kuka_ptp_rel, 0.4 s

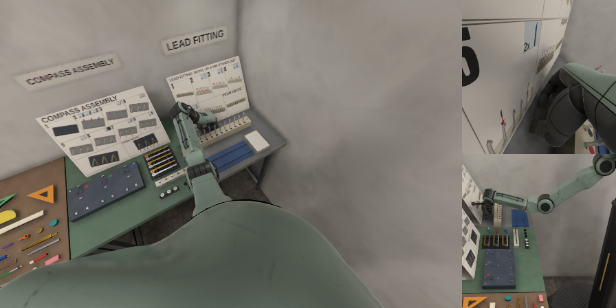R joints -37 42 58 -39 -88 71, 714 309 798, 4 -6 -100, 79 -61 7, 1, tips 22 41 128, 24 71 131, 8 52 90, -13 48 80. Torso joints 564. Base. Head 14 56. Camera 99 18 1532, 54 14 -83, 25 -97 0

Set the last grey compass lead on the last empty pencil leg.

PTP_REL {A1 0.00, A2 -0.07, A3 -0.49, A4 0.00, A5 0.40, A6 0.33}
GRIP(0.0)
SET_thumb({thumb_x -0.3, thumb_y 1.3, thumb_z 0.2})
SET_index({index_x 0.0, index_y -1.6, index_z -0.3})
